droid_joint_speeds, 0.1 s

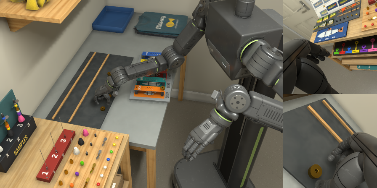R joints 23 12 -17 75 -6 -65 41, 596 -234 872, 0 0 -100, 92 -40 0, 24, tips 12 14 104, 13 65 105, 5 37 63, -9 34 55, -18 33 50. L joints 117 104 -102 136 -109 77 -137, 381 390 1193, 0 0 -100, -99 -17 0, 81, tips 13 10 103, 18 -89 104, 3 -90 105, -11 -90 102, -24 -88 86. Torso joints 861. Base. Camera 698 927 1963, -19 -72 -67, -96 27 -2

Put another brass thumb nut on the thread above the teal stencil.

[0.06, -0.05, -0.03, -0.15, -0.04, 0.08, 0.03, 0.69, 0.000, 0.000, 0.000, 0.000, 0.000, 0.000, 0.000, 0.000, 0.000, 0.000, 0.000, 0.000, 0.000, 0.000, 0.000, 0.00, 0.00, 0.00, 0.00, 0.00, 0.00, 0.00, 0.00, 0.000, 0.000, 0.000, 0.000, 0.000, 0.000, 0.000, 0.000, 0.000, 0.000, 0.000, 0.000, 0.000, 0.000, 0.000, 0.000, 0.000, 0.000, 0.00]
